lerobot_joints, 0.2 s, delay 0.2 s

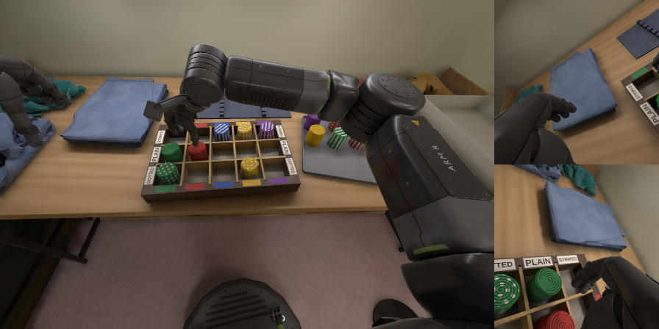R joints 101 17 -84 92 69 -66 39, 544 66 114, 0 -1 -100, 77 64 0, 58, tips 15 11 125, 24 83 125, 7 83 125, -10 40 66, -22 39 60. L joints 100 61 -57 113 75 -96 46, 496 285 236, 0 0 -100, -100 0 0, 96, tips 15 12 123, 21 -106 124, 4 -106 125, -13 -107 122, -28 -104 102. Torso joints 183. Base. Head -11 43. Camera 155 -13 467, 59 -14 -79, -19 -98 3
{"right_j1.pos": 101.4, "right_j2.pos": 16.9, "right_j3.pos": -84.4, "right_j4.pos": 92.2, "right_j5.pos": 69.2, "right_j6.pos": -66.4, "right_j7.pos": 39.3, "right_grip.pos": 60, "right_thumb_x.pos": 14.9, "right_thumb_y.pos": 10.6, "right_thumb_z.pos": 124.9, "right_index_x.pos": 23.7, "right_index_y.pos": 83.4, "right_index_z.pos": 125.1, "right_middle_x.pos": 6.6, "right_middle_y.pos": 82.8, "right_middle_z.pos": 125.0, "right_ring_x.pos": -9.7, "right_ring_y.pos": 39.9, "right_ring_z.pos": 66.1, "right_little_x.pos": -21.7, "right_little_y.pos": 39.2, "right_little_z.pos": 59.8, "left_j1.pos": 99.9, "left_j2.pos": 61.1, "left_j3.pos": -57.1, "left_j4.pos": 113.1, "left_j5.pos": 74.6, "left_j6.pos": -96.5, "left_j7.pos": 46.1, "left_grip.pos": 100, "left_thumb_x.pos": 15.1, "left_thumb_y.pos": 12.0, "left_thumb_z.pos": 123.1, "left_index_x.pos": 21.1, "left_index_y.pos": -105.7, "left_index_z.pos": 124.2, "left_middle_x.pos": 4.0, "left_middle_y.pos": -106.2, "left_middle_z.pos": 125.3, "left_ring_x.pos": -12.5, "left_ring_y.pos": -106.9, "left_ring_z.pos": 121.5, "left_little_x.pos": -28.1, "left_little_y.pos": -104.4, "left_little_z.pos": 102.2, "t1.pos": 182.6, "forward.pos": 0.0, "left.pos": 0.0, "turn_left.pos": 0.0, "pan.pos": -11.3, "tilt.pos": 43.1}

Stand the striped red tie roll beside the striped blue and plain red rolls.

{"right_j1.pos": 100.5, "right_j2.pos": 34.9, "right_j3.pos": -83.2, "right_j4.pos": 102.9, "right_j5.pos": 73.9, "right_j6.pos": -64.9, "right_j7.pos": 31.4, "right_grip.pos": 60, "right_thumb_x.pos": 14.9, "right_thumb_y.pos": 10.6, "right_thumb_z.pos": 124.9, "right_index_x.pos": 23.7, "right_index_y.pos": 83.6, "right_index_z.pos": 125.1, "right_middle_x.pos": 6.6, "right_middle_y.pos": 82.9, "right_middle_z.pos": 125.4, "right_ring_x.pos": -9.8, "right_ring_y.pos": 40.1, "right_ring_z.pos": 65.5, "right_little_x.pos": -21.4, "right_little_y.pos": 39.0, "right_little_z.pos": 59.4, "left_j1.pos": 99.9, "left_j2.pos": 61.3, "left_j3.pos": -57.1, "left_j4.pos": 113.0, "left_j5.pos": 74.6, "left_j6.pos": -96.4, "left_j7.pos": 46.0, "left_grip.pos": 100, "left_thumb_x.pos": 15.1, "left_thumb_y.pos": 12.0, "left_thumb_z.pos": 123.1, "left_index_x.pos": 21.1, "left_index_y.pos": -105.7, "left_index_z.pos": 124.2, "left_middle_x.pos": 4.0, "left_middle_y.pos": -106.2, "left_middle_z.pos": 125.3, "left_ring_x.pos": -12.5, "left_ring_y.pos": -106.9, "left_ring_z.pos": 121.5, "left_little_x.pos": -28.1, "left_little_y.pos": -104.4, "left_little_z.pos": 102.2, "t1.pos": 182.8, "forward.pos": 0.1, "left.pos": -0.2, "turn_left.pos": 0.0, "pan.pos": -11.3, "tilt.pos": 43.1}
